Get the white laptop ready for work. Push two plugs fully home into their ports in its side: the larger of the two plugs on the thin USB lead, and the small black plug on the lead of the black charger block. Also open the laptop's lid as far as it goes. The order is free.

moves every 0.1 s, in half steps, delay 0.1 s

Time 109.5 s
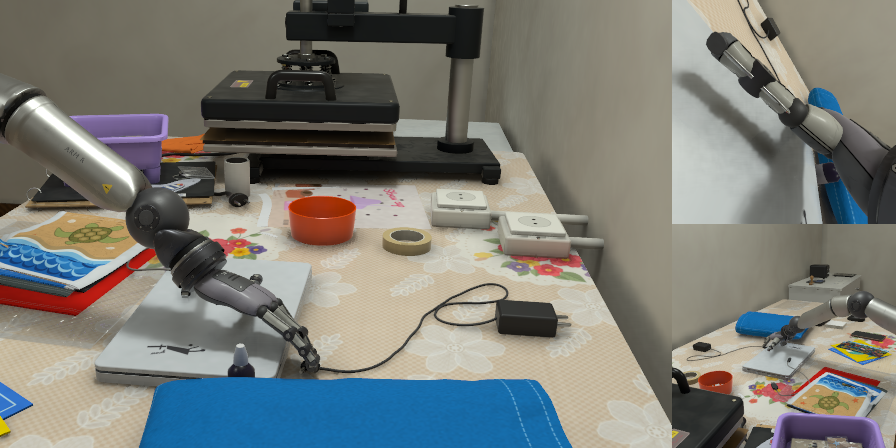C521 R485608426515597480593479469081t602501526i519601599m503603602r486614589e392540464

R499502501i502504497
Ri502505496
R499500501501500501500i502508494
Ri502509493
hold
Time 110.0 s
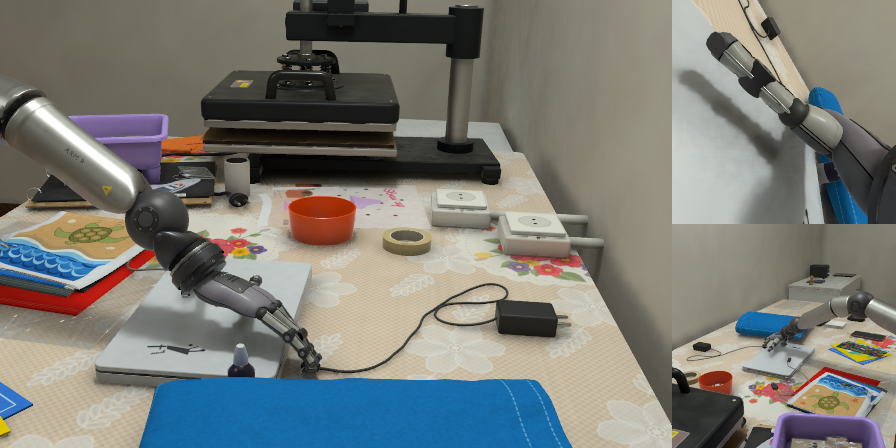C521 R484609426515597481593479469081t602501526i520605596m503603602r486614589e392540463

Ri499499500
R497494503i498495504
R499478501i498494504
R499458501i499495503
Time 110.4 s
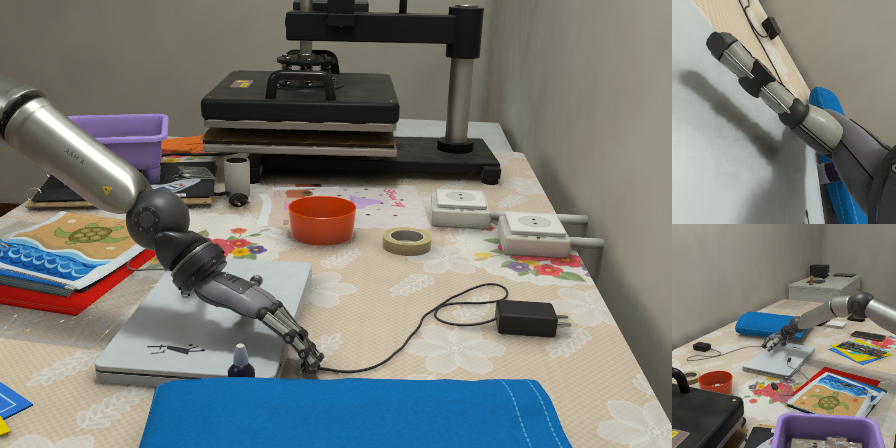C521 R485608426515597481593480469081t602501526i520605596m503603602r486614589e392540463

R499442501
R496438502i500499500
R496454502
hold
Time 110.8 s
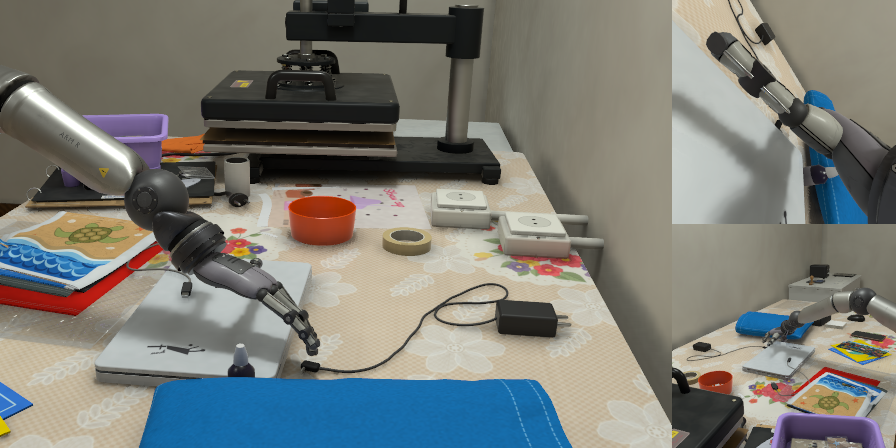C521 R484600426515597481593480469081t602501526i519600599m503603602r486614589e389535463

Ri500501500
hold
R499496501
hold
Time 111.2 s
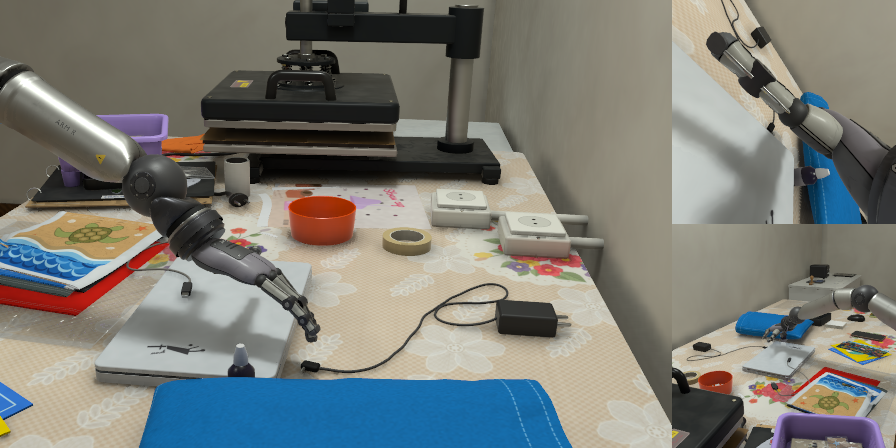C521 R484599426515597481593480469081t602501526i519601598m503603602r486614589e389535463

Ri500501499
hold
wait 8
R497514503501500499500
R494528506503498497500
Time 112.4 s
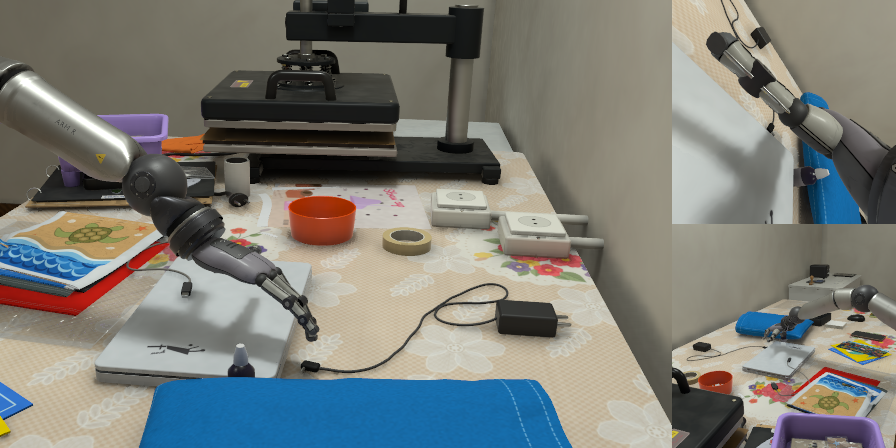C521 R484598426515597481593480469081t602501526i519599600m503603602r486614589e389534463

R493542507
R493542507504500498500
R494536506
R497528503
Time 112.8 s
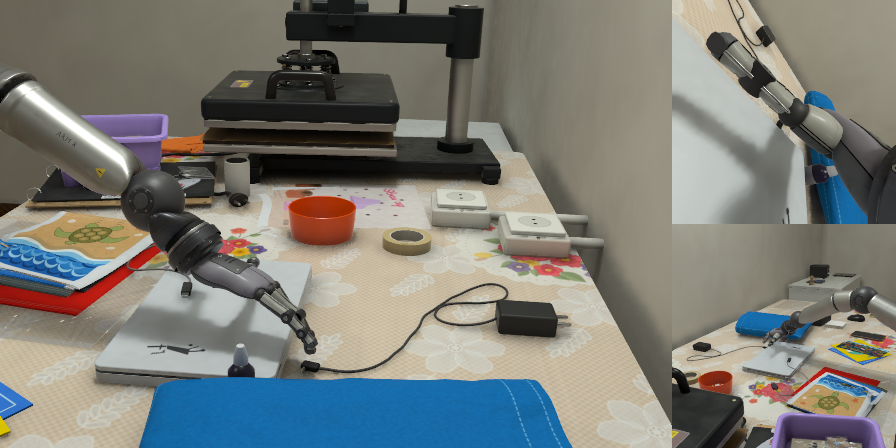C521 R484604427516597482593479469081t602501526i519599600m503603602r486614589e390536463

R499522501501500499500
R499516501
hold
Ri501505497
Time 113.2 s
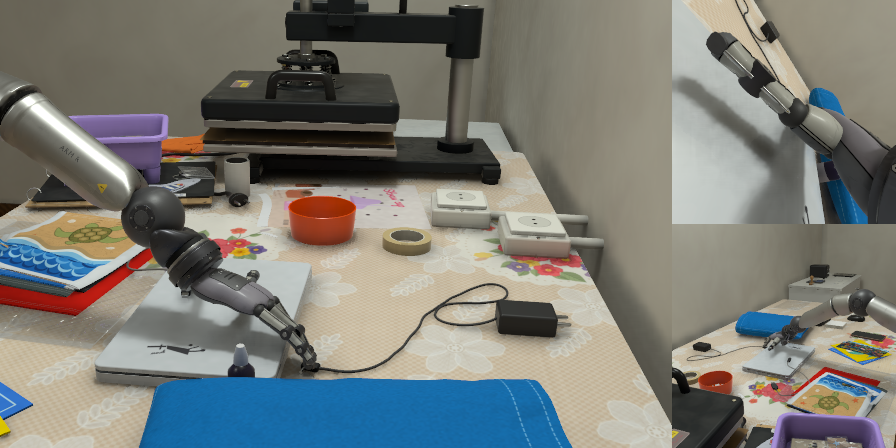C521 R484608427517597483593479469081t602501526i519600599m503604602r486614589e391538463

Ri502509493m501500500
Ri503510493
R499502501i502505496m502499501
Ri500498501
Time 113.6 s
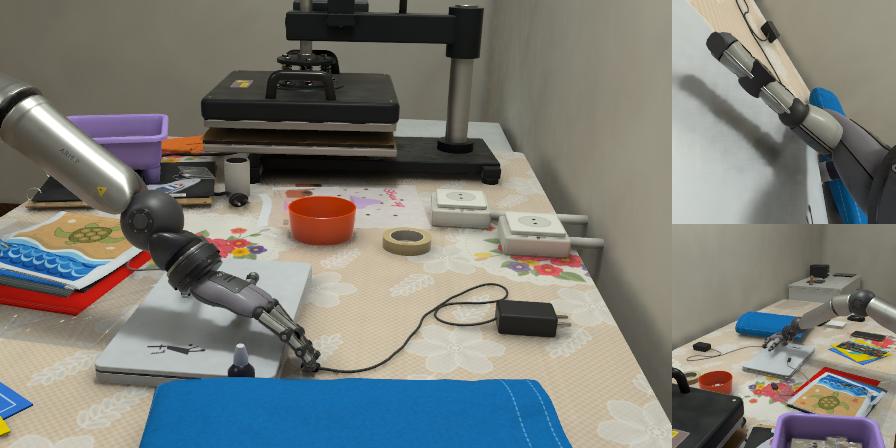C521 R484608427517597483592478469081t602501526i520606595m503605602r486614589e391538463

Ri498495503m503497502
Ri498496502m500499500
R499498504i498496502m499500500
R502500521499496501500i498499500m498501499
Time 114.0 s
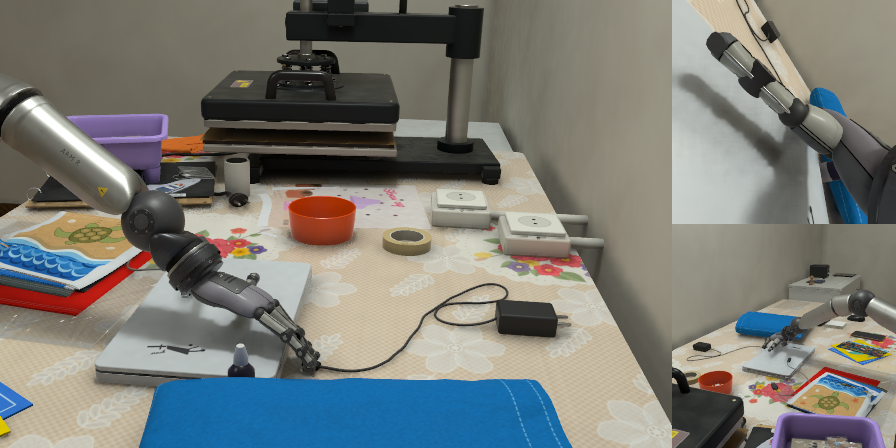C521 R484609427517597483593479469081t602501526i520603597m504603603r486614589e391539463

R508500541500492503500i499503498m498502498
R512500561500490503500i501506496m499503498
R513500573500488503500i503509494m502502499
R511500582499490501500i504507495m505499501
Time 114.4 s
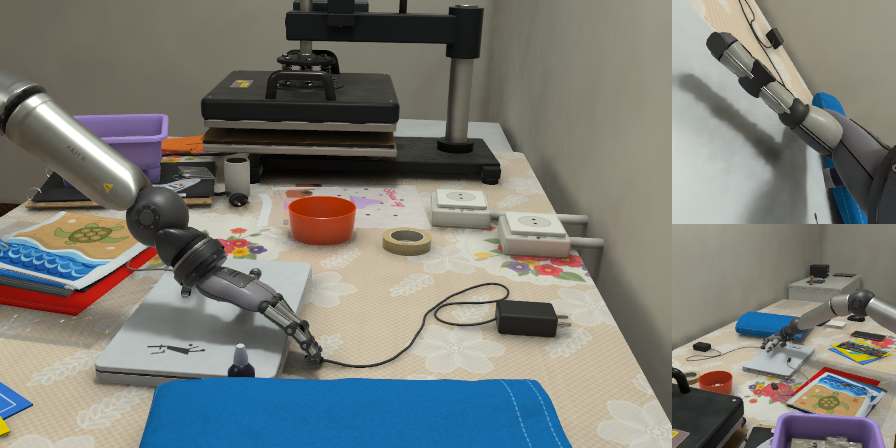C521 R485609431517597484593479471081t602501526i518604597m501606601r486614589e392538465

R509498586500490500500i501498501m505497502
R507498586500492500500i499494504m501498501
R507498586500492500500i498494504
R507498586500492500500i499495503m497500500
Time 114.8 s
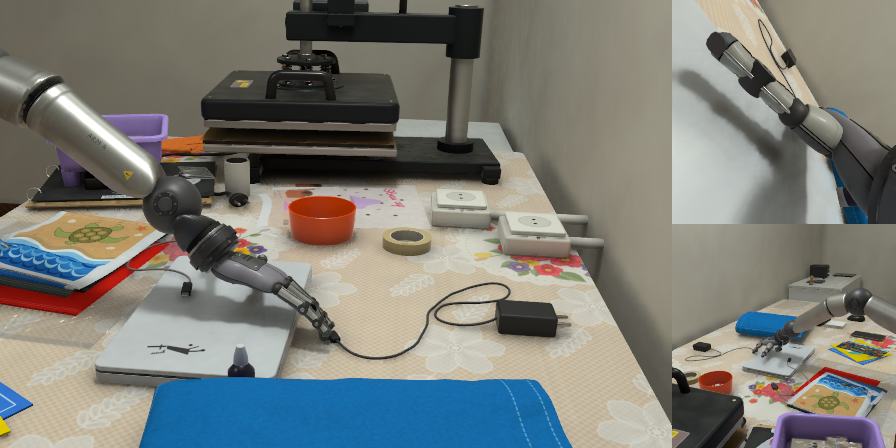C521 R487609446517597484595479477081t602501526i520605596m505604602r486614589e394535475

R507498586500492500500i499493504m497500500
R507498586500492500500i499492505
R507498586500492500500i500498501
R507498586500492500500i500502499m501500500
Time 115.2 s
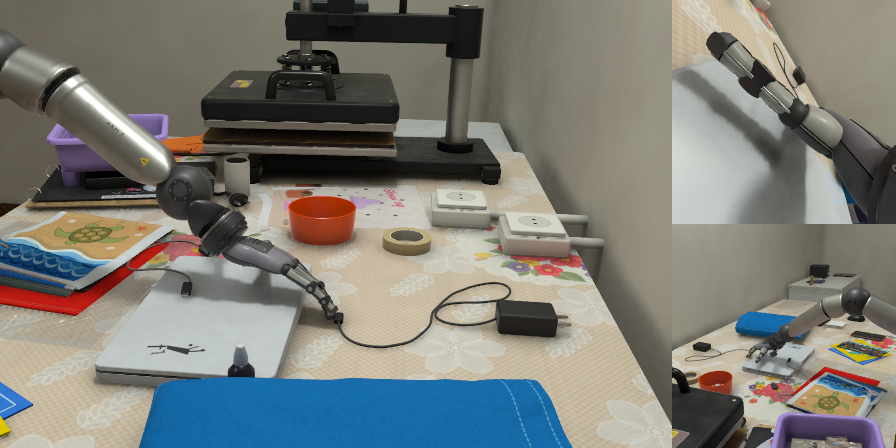C521 R488609458518597485596479480081t602501526i519599600m502604602r486614589e395533481

R507498586500492500500i501503498m502500500
R507498586500492500500i501504497
R507498586500492500500
R507498586501492501500
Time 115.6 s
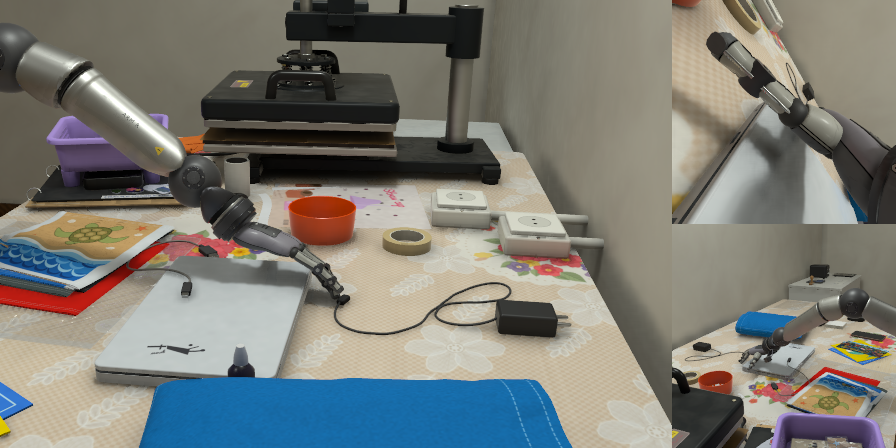C521 R490609473518597485597479485081t602501526i519598600m503604602r486614589e395533492

R504498583500492500500
R497498582500492500500
R488498580
R472498573500494500500
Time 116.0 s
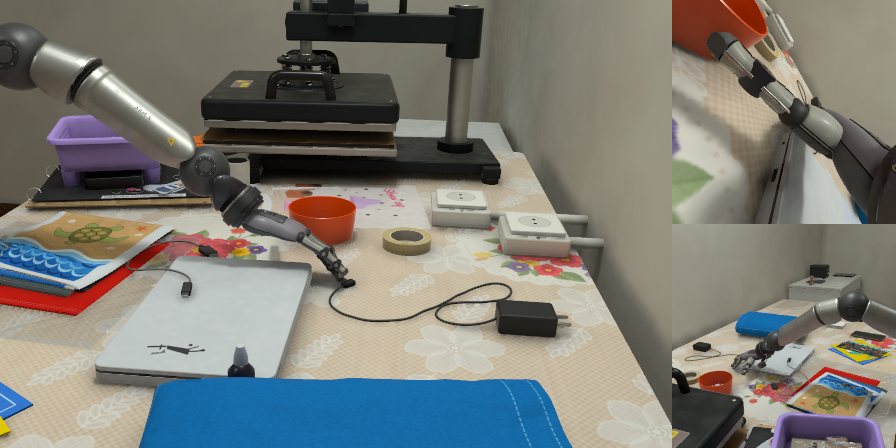C521 R491609484519597486597480489081t602501526i519598600m503604602r486614589e395533498

R459496561
R446496545501496499500
R437496531
R433498519
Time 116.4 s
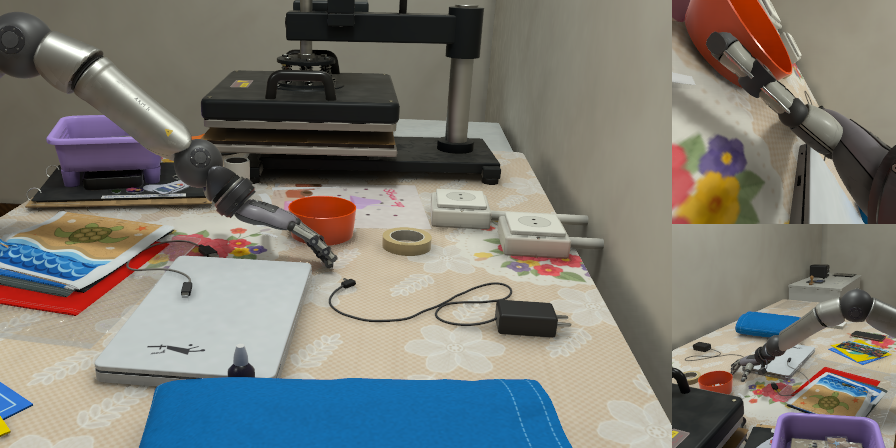C521 R486609495519597487598480491081t602501526i519599600m503604602r486614589e392530507

R431498512
R432498507
R432496507e466472539
R435496505e466476539
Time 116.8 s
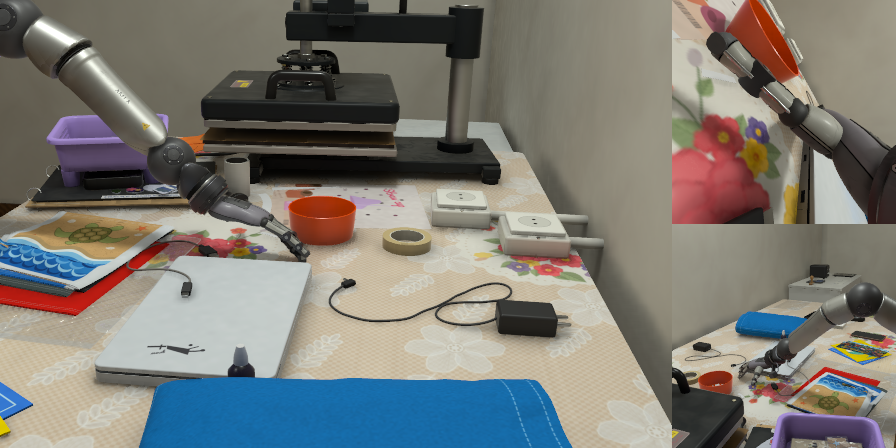C521 R476609497520597488597479492081t602501526i519599600m503604602r486614589e387524514

R439496506
R456498503
Ri500503498
hold
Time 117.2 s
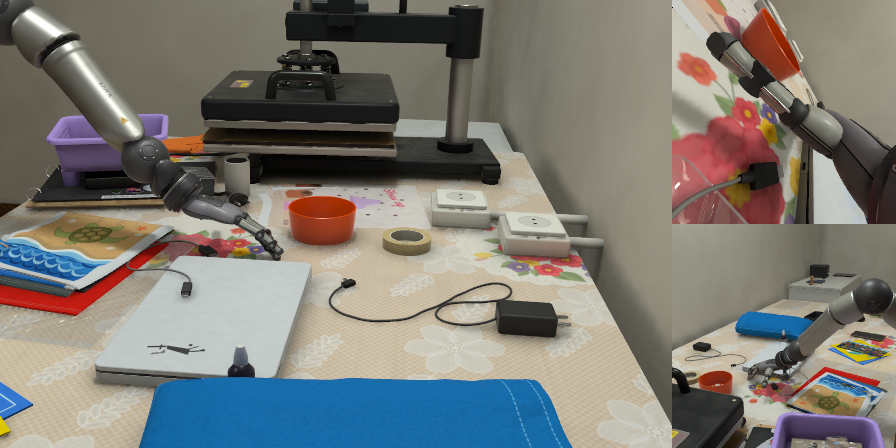C521 R467609498520597487597479492081t602501526i519599600m503604602r486614589e382521519

hold
hold
R503470500507498498500
R513444495514496494500
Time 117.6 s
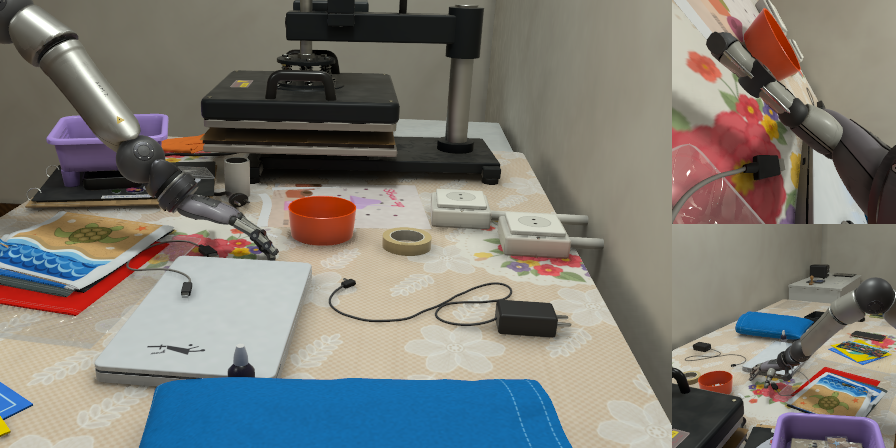C521 R465609498520597487597479492081t602501526i519599600m503604602r486614589e381521520

R536432479518496492500
R560438460515496493500
R581458444
R590478437
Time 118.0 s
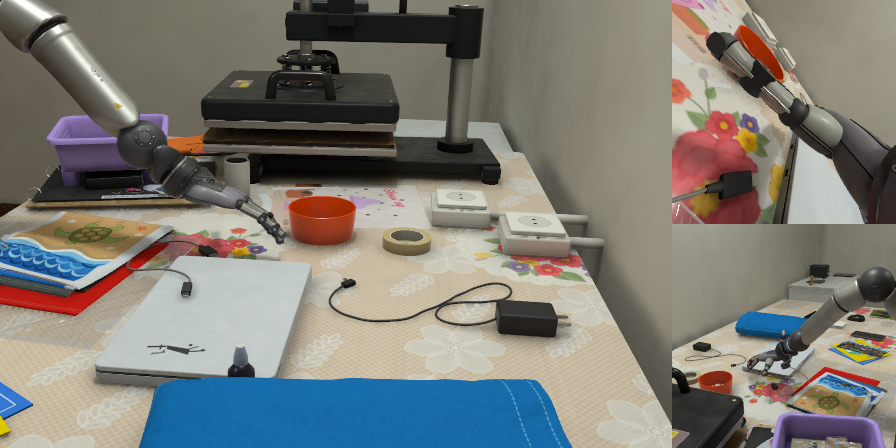C521 R470600496523597495597477492081t602501526i519599600m503604602r486614589e382515508

R596490431
R596496431501500499500
R586498435
R571498443
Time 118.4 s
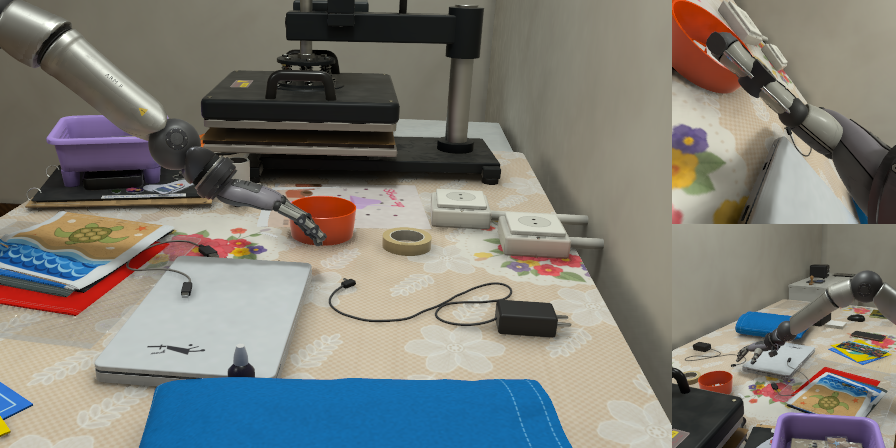C521 R485598486523597498597477492081t602501526i519599600m503604602r486614589e389521490

R547496459
hold
hold
hold
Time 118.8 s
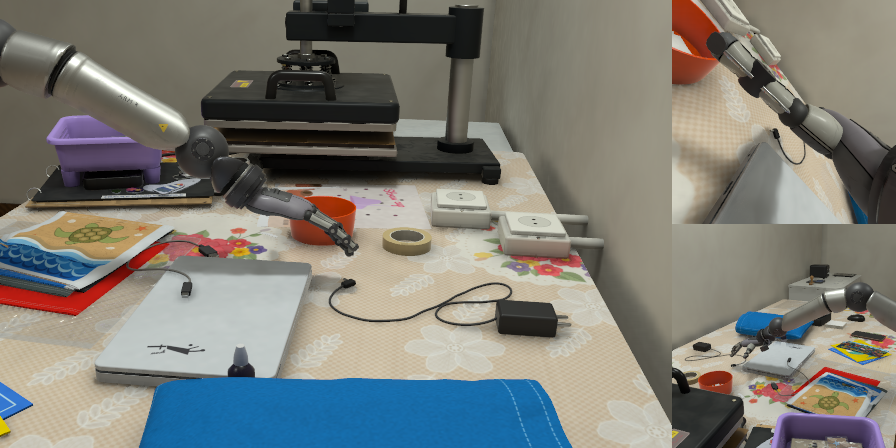C521 R494598479523597498597477492081t602501526i519599600m503604602r486614589e393530480

hold
hold
R497498500t498496511i501508494r500504496
Rt498501515i502510492
Rt499510517i502510492
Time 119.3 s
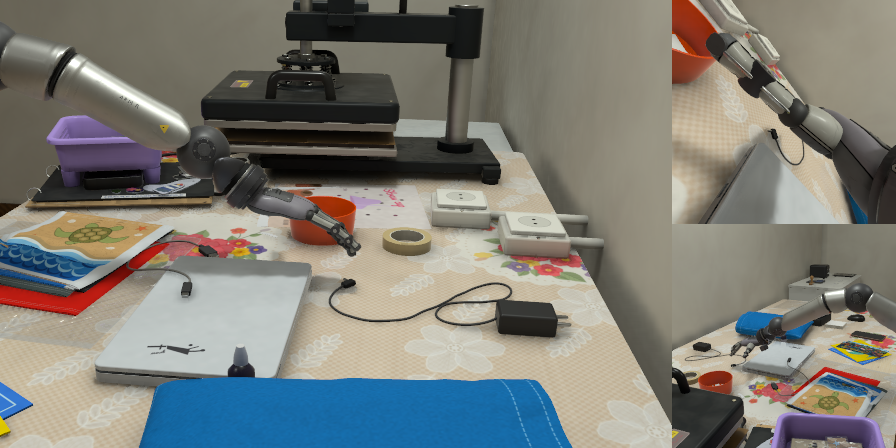C521 R495598478524597498597476492081t602500529i519600599m503604602r486615588e393531480

Rt496523515i502510492
Rt494528513i501510491
Rt487535514i501509491
Rt488528512
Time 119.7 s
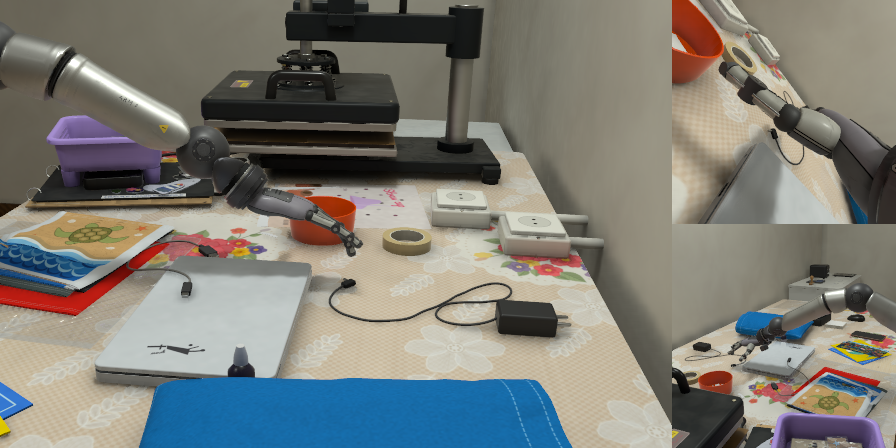C521 R495598478524597498597476492071t597524551i521611591m503604602r486618585e393531479

Rt491519508
hold
hold
hold
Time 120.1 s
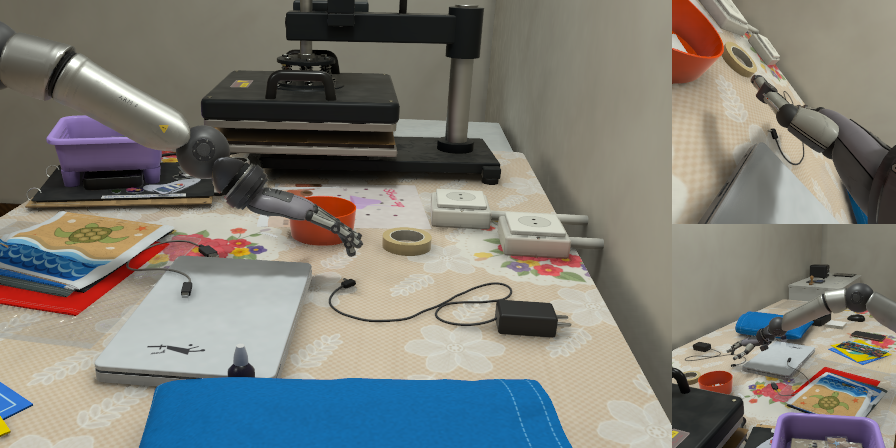C521 R495598478524597498597476492050t587546561i522614588m503604602r486618585e393531479

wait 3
R497498500
hold
hold
R497506497500494500500
R496516493500488500500
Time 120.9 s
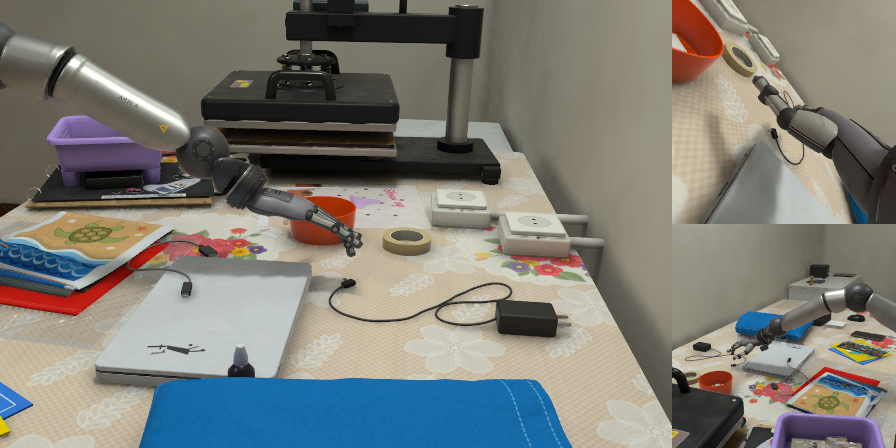C521 R495598478524597498597476492049t587548561i522615588m503604602r486618585e393531479

R494524492500482500500
R493526490500480500500
R494526492501478499500
R494526492501478499500
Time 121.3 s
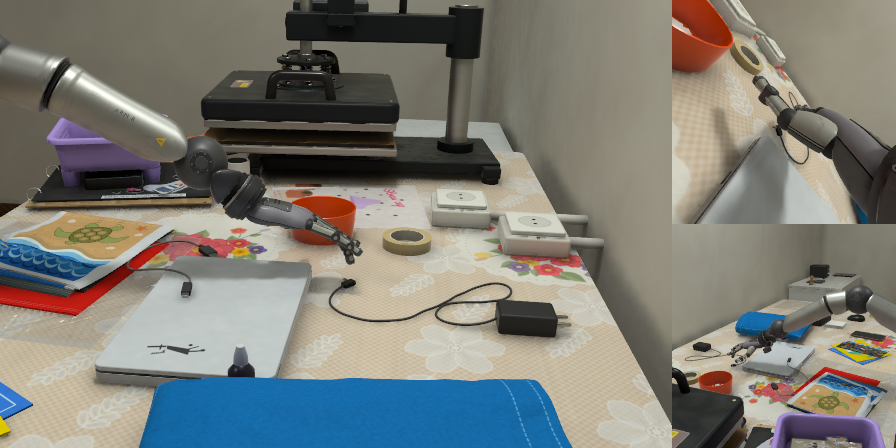C521 R494602477524597500597476501049t587548561i522615588m503604602r486618585e393535471

R494526492501482499500
R496526493501486499500
R496522496
R497520497
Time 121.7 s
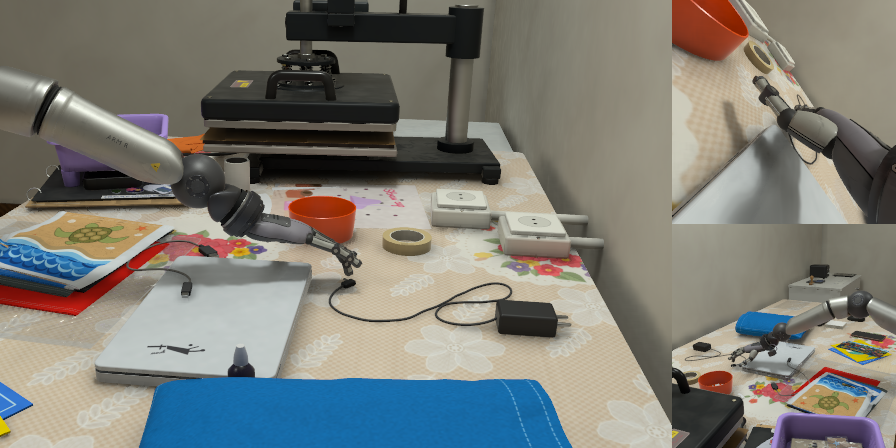C521 R494606476524597503597476510049t587548561i522615588m503604602r486618585e392541465

R497512500
hold
Rm500499501
R499502501499500501500
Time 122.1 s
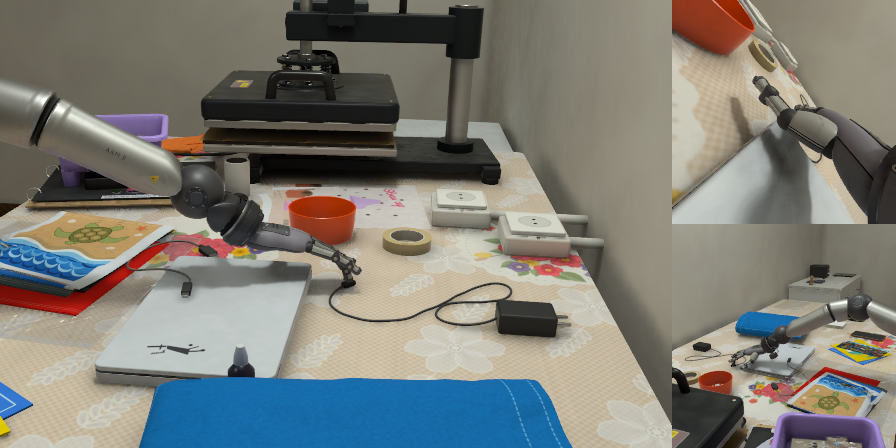C521 R493608476525597503596475511049t587548561i522615588m503605602r486618585e393542464

Rm500497502
hold
Rm500495503
hold
R497502503m500495502
R495502514500498503500m500495501
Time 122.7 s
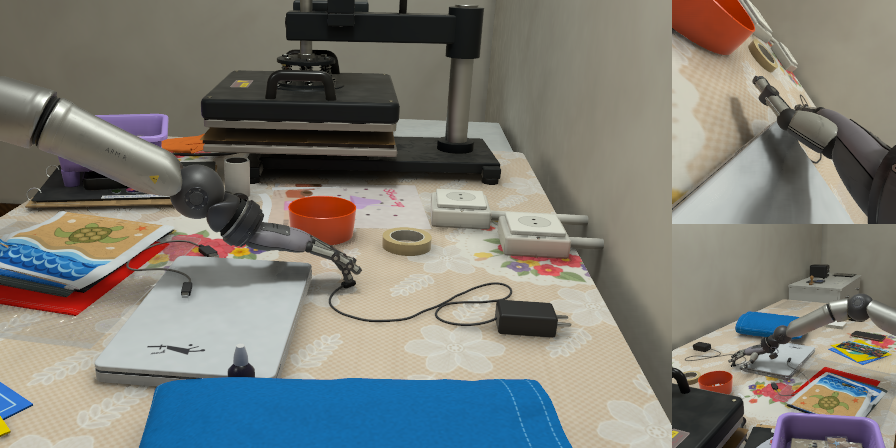C521 R494608476525597503596475511049t587548561i522615587m503604603r486618585e393542464

R494502527500494503500
R493502540500492503500m502495500
R491502547500490503500m504496501
R489502550500488503500m505497501
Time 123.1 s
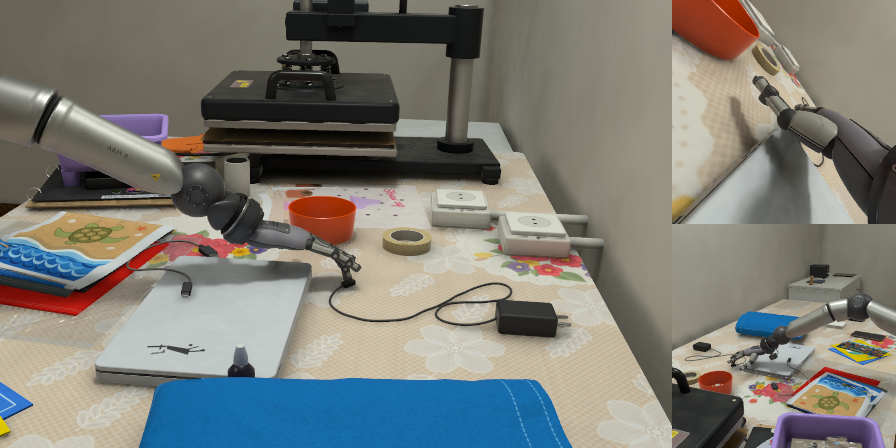C521 R493608478525597504596475513049t587548561i522616587m502603602r486618585e393541465

R489500550499488501500m502501501
R483498547500490500500m499503500
R479498546500492500500m497503499
R471500539500494500500m498502499
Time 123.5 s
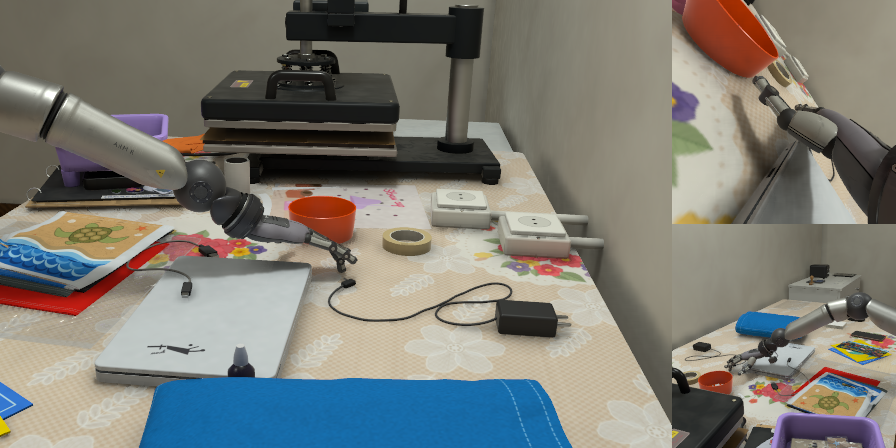C521 R492609486523597505595476519048t587548561i522616587m506602603r486618585e393540467

R464500535
R458502527
R454502522
R451502517
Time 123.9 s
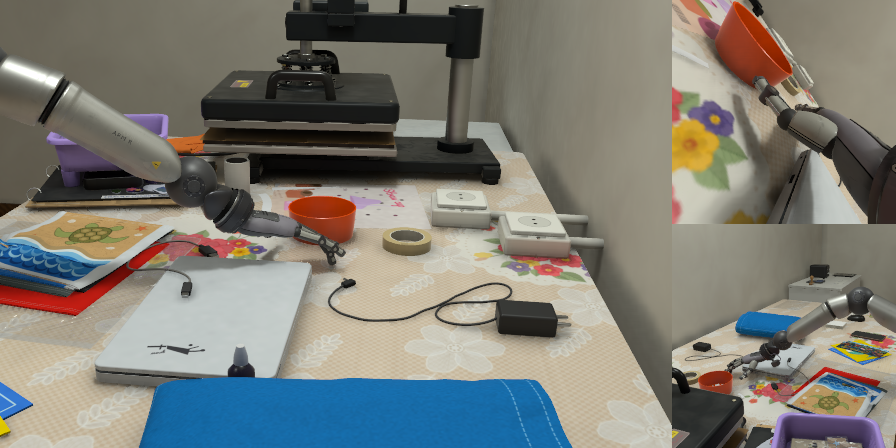C521 R487609492523597505595476522049t587548561i522616587m504604602r486618585e392534471

R448502514
R447502513500502500500
R447504513
R447502513500504500500m499499501
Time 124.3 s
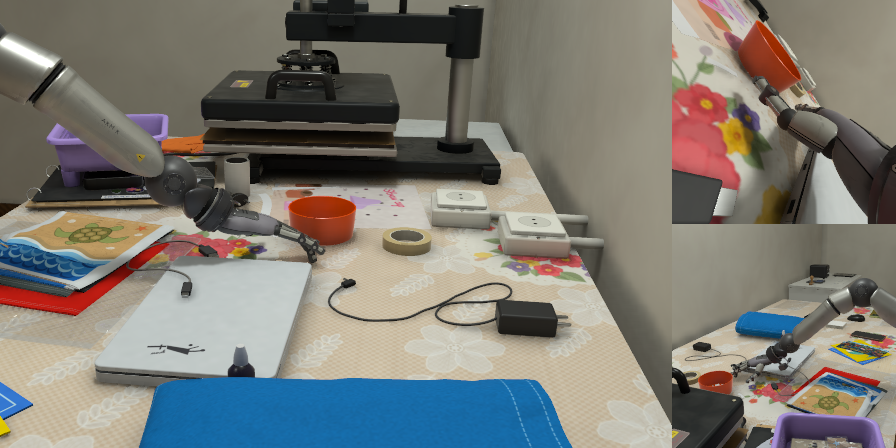C521 R479610495523597505595476522050t587548561i522616587m504604602r486618585e390526476

R448502511
R448502511499504501500m499496503
R448502511m500494503
R448502511m501492503
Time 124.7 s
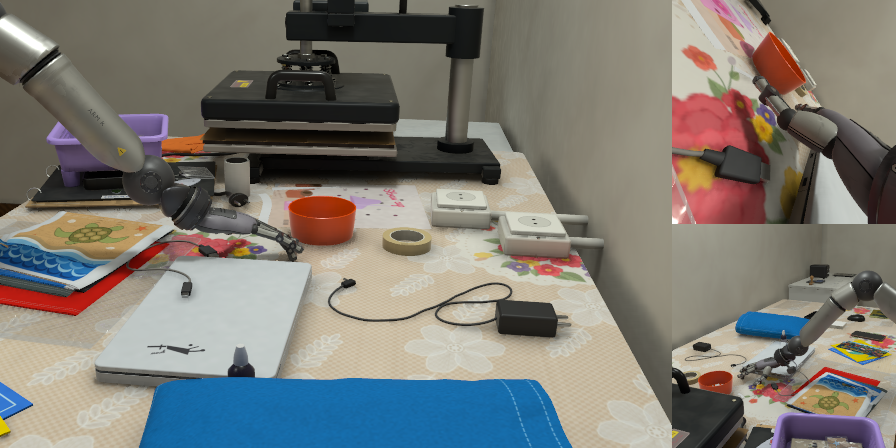C521 R472610496524597505595476520051t587548561i522616587m502606602r486618585e388520483

R451502511500502503500m502490503
R463502509m503489503
R478504506500502503500m504490503
R489504503m503491502
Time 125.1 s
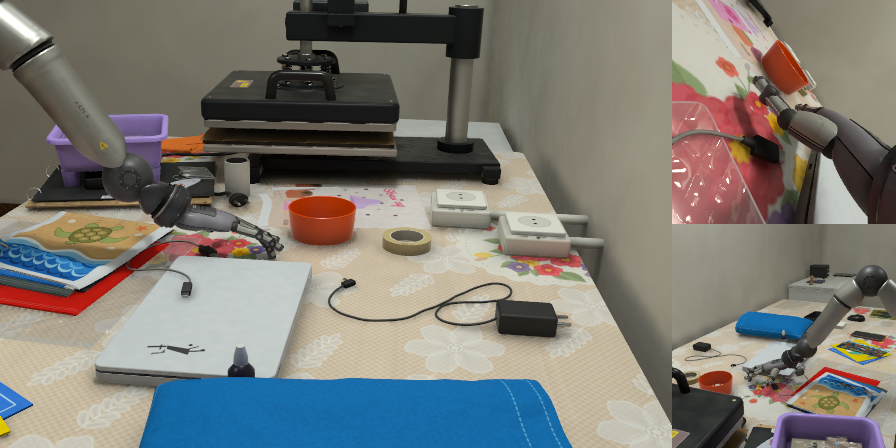C521 R464610498524597505595475519049t587548561i522616587m503603602r486618585e385516487

Rm502493502
Rm500495502
Rm498497503
R499496501500500500500m497498503
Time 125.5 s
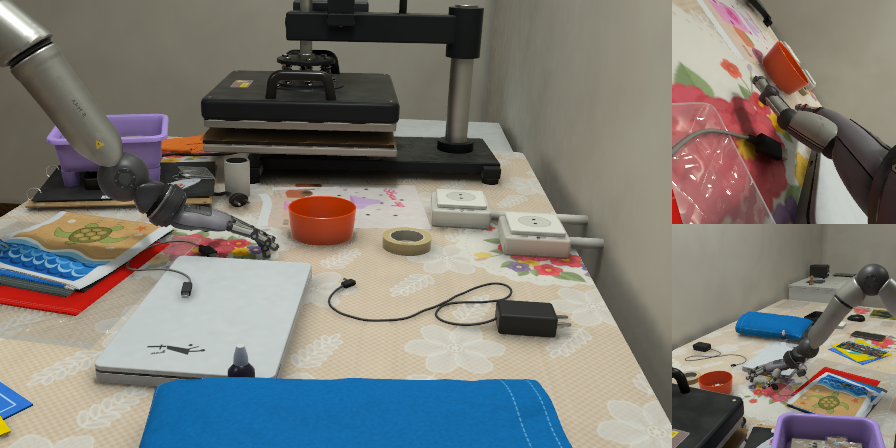C521 R463610498524597505595476518049t587548561i522616587m505603602r486618585e385515489

R500478500499500501500m496498503
R503456497500498503500m496498502
R515436484503496503500m497500500
R530428465504492501500m501502498
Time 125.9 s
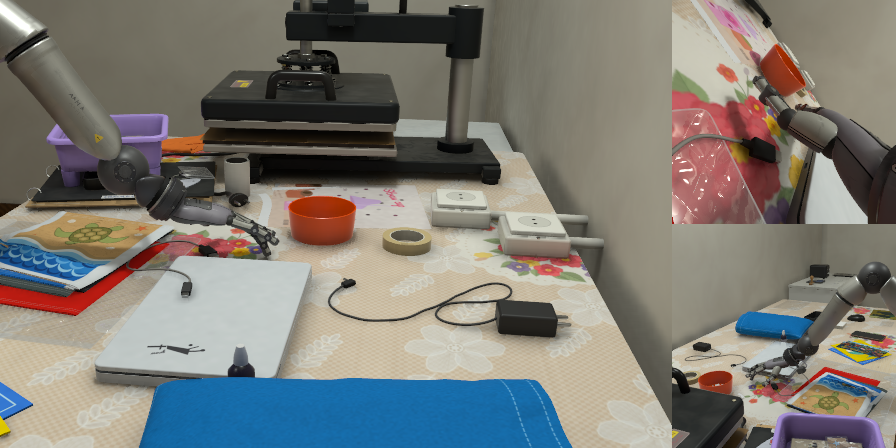C521 R463607498523597505595476518048t587548561i522616587m501602605r486618585e383514488

R549444445506488503500m503502498
R565468429509486503500
R576488420509484503500
R578496414509484503500
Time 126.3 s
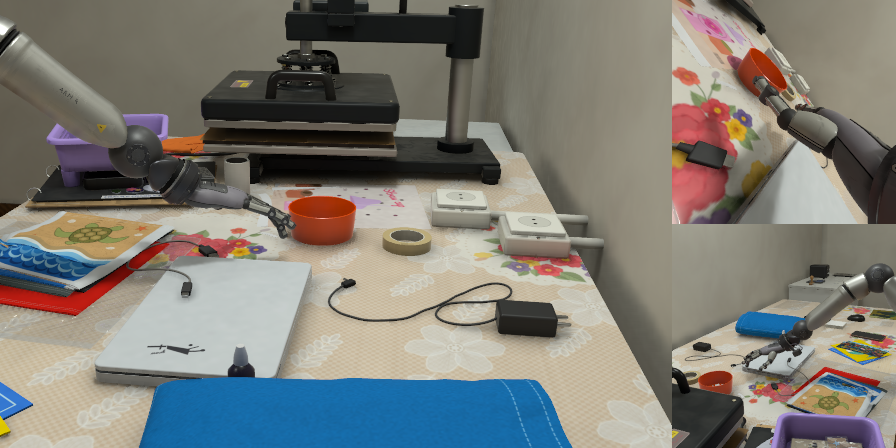C521 R473598489521597510594477525049t587548561i522616587m503604603r486618585e381522461

R574500419509484503500
R567502420509486503500
R559504423509488503500
R550504426509490503500
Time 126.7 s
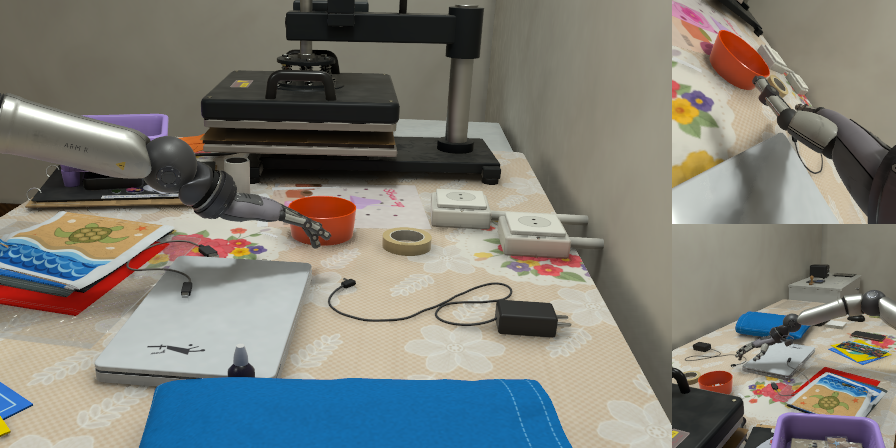C521 R483598479519597516592477531049t587548561i522616587m503604603r486618585e383541449

R537500444
R522498468
hold
R501496499501498499500
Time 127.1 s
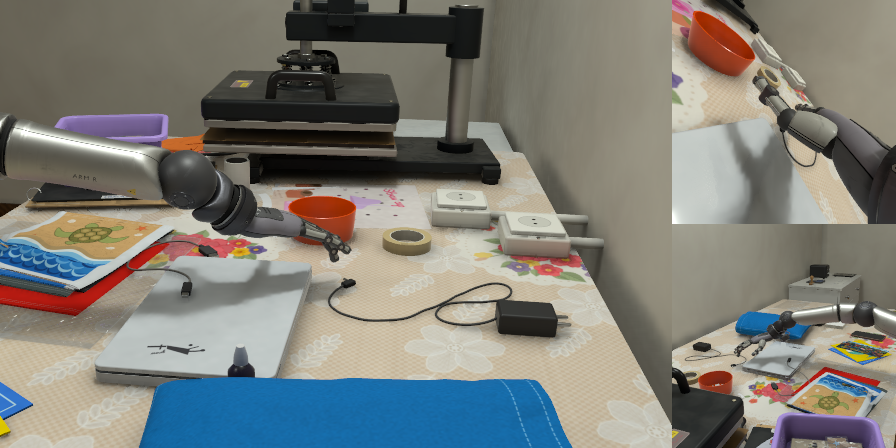C521 R489599470517597519591477534049t587548561i522616587m503604603r486618585e388550452

hold
R499498501
hold
hold
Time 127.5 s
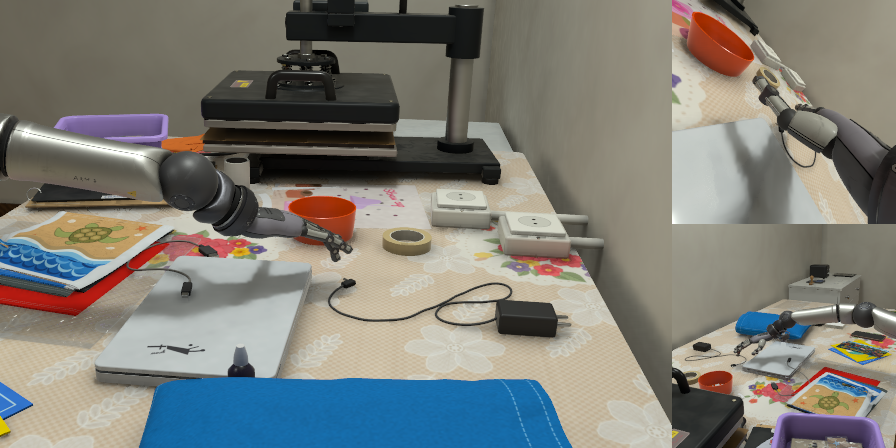C521 R489599470517597520591477534049t587548561i522616587m503604603r486618585e388551453

hold
Rr502488510
Rr502483513
hold
hold
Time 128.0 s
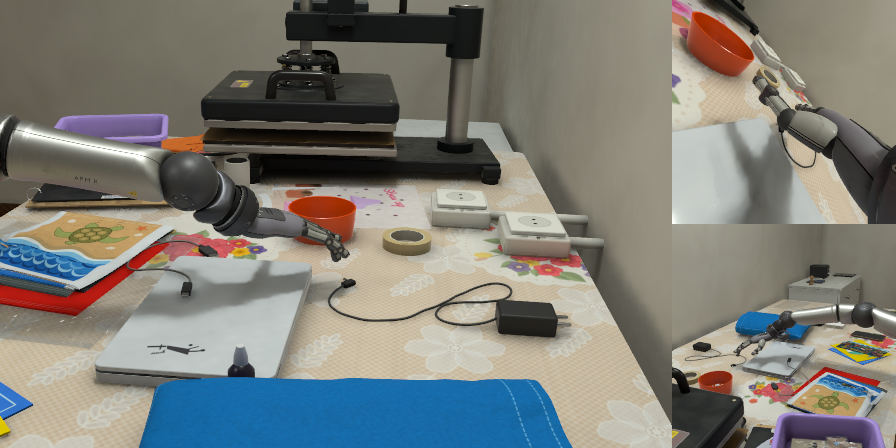C521 R489599470517597520591477534049t587548561i522616587m503604603r488605596e388551453

hold
hold
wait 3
R499510501504500501500
R500522500510502504500
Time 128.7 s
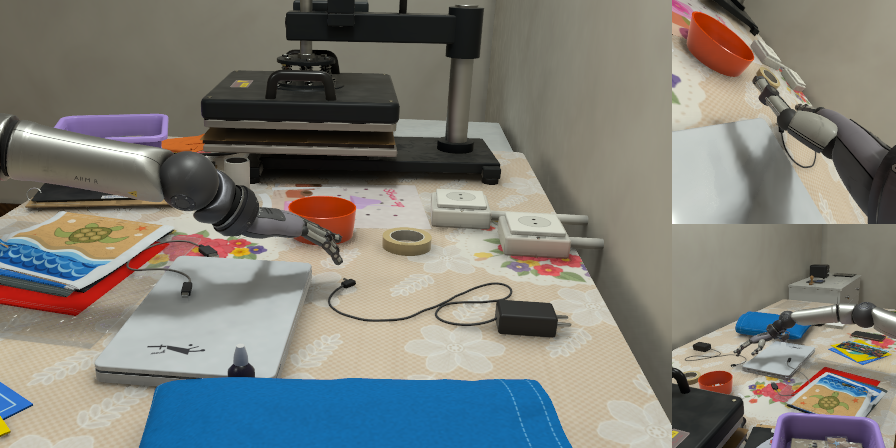C521 R489599470517596520591477534049t587548561i522616587m503604603r488601598e388551453

R500532500516502504500
R500536500517502505500
R499534499516502504500
R497530500
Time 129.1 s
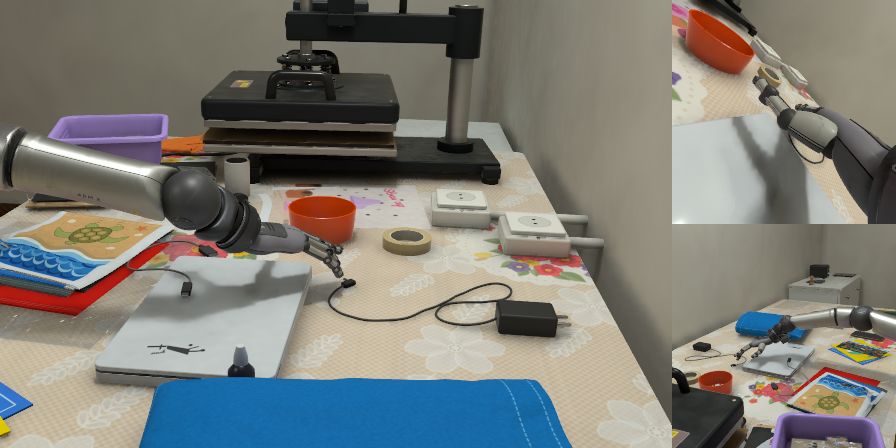C521 R490604470515595527592477532049t587548561i522616587m503604603r488601598e390554454

R499524501
R499518501503500500500
R499512501
hold
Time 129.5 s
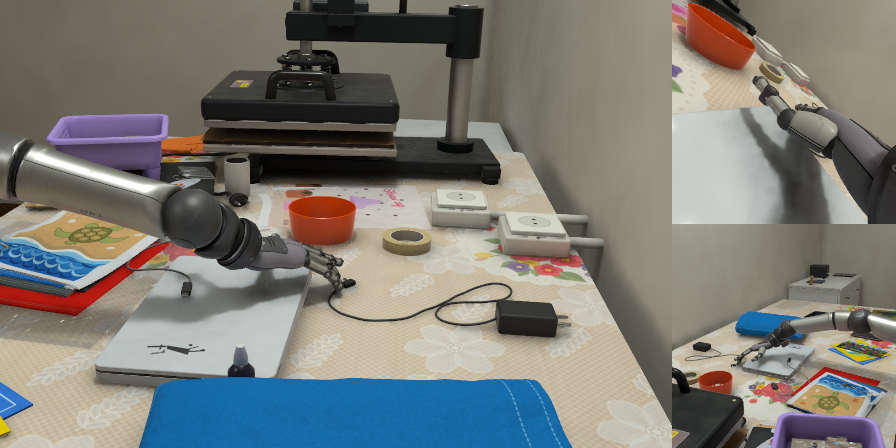C521 R490608470514594531592476530049t587548561i522616587m503604603r488601598e391557456

hold
hold
hold
R500500508499500501500
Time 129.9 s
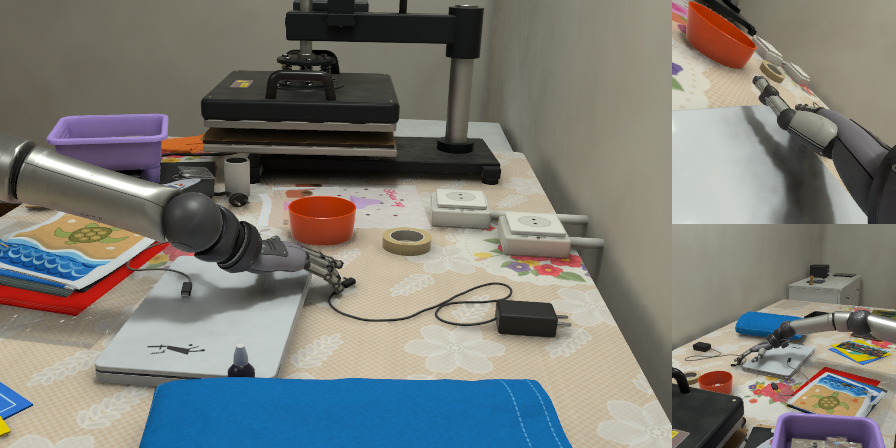C521 R490608470514594531592476530050t587548561i522616587m503604603r488601598e391557456

R503500517499498501500
R506500528
R508500532499496501500
R507500537500496500500m500499500
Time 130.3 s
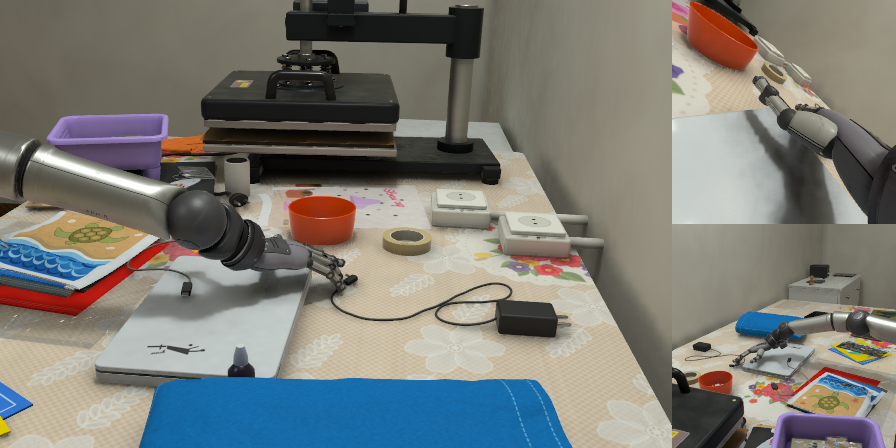C521 R491609472514594531592477531050t587548561i522616587m503605602r488601598e392557458

R504500540500494500500
R497500544
R489498547500494500500
R479498546
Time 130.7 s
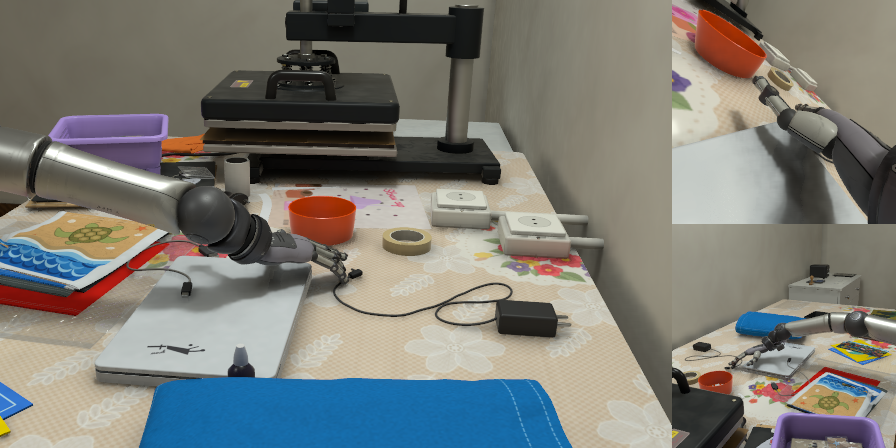C521 R492609478513594531591477534050t587548561i522616587m503604602r488602598e394557460

R470498543500496500500
R463496542501496501500
R460496542
R457498542500496500500
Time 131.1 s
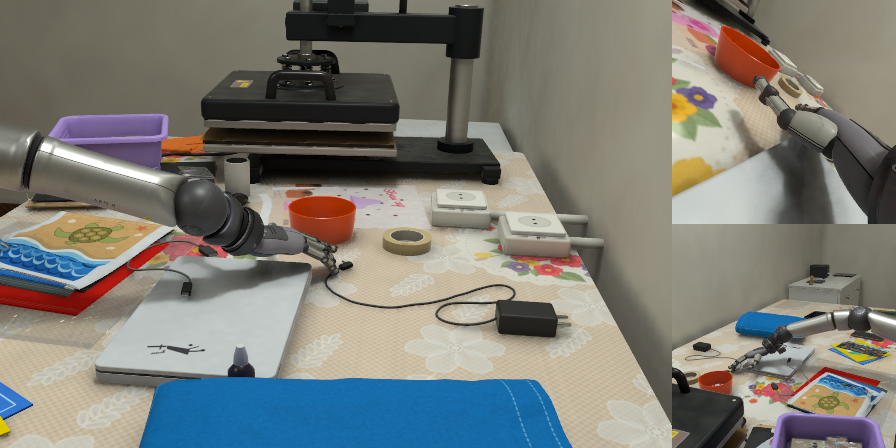C521 R487609485512594531591477535050t587548561i522616587m503604602r488602598e391554456

R456498538
R453498535
R451498531
R451498528501498501500
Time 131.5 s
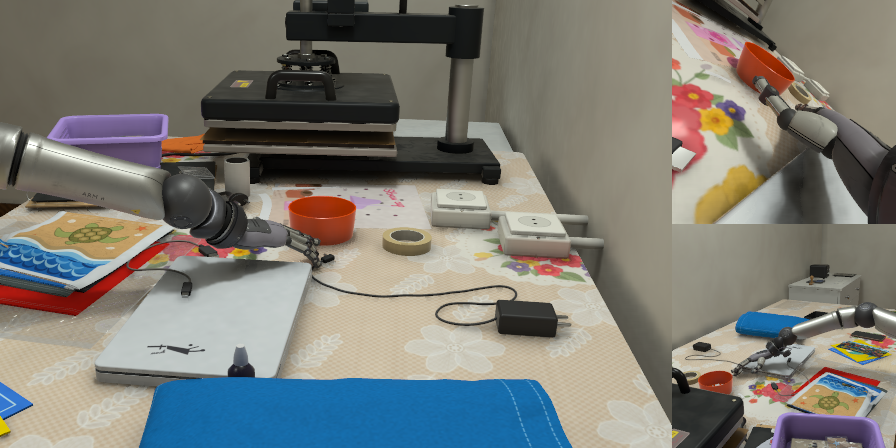C521 R481609491512594531590477537050t587548561i522616587m503604602r488602598e387551451

R451498525
R451498523
R450498521
R451498520
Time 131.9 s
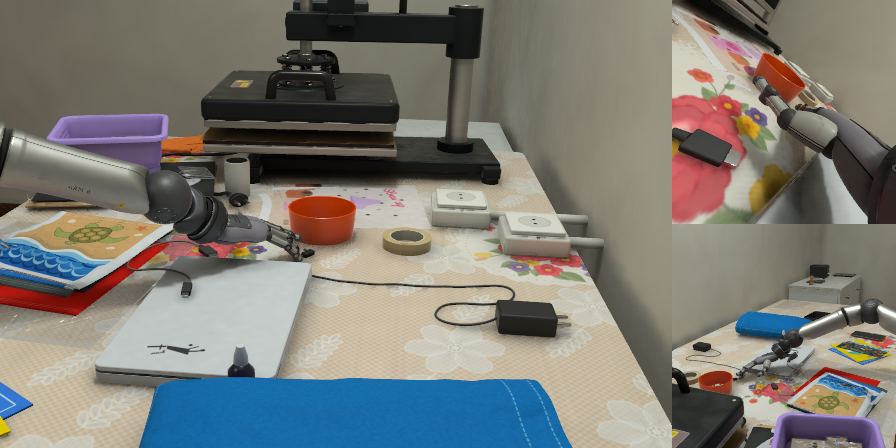C521 R474609495511594532590477537049t587548561i522616587m503604602r488602598e383549447

R450498518e484446502
R451498517e489436514
R455498515e492436520
R468500508e495454517
